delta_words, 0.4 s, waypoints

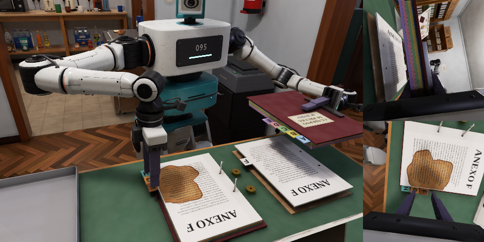R -72 473 556, -1 100 -1, 36 -1 -93, 52. L 417 380 768, -84 -1 -53, 1 -100 0, 37. Base. Camera 536, 1 48 88, 100 -2 0

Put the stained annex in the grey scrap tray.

R down 6 tipaway 0 L left 1 up 4 tipnear 1 tipleft 1 close 36 B500500500
